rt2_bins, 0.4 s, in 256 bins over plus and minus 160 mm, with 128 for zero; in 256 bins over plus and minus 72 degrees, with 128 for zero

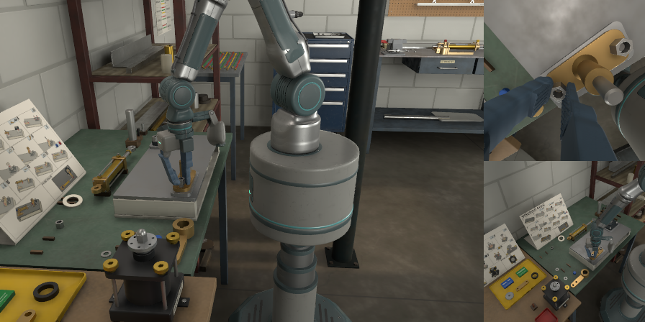R 337 213 930, -1 -1 -100, -78 -63 1, 18. Base. Camera 69 1198 1441, 10 -91 -41, -99 -11 0

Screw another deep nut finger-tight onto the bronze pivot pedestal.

0 127 133 128 127 127 52 255 128 128 128
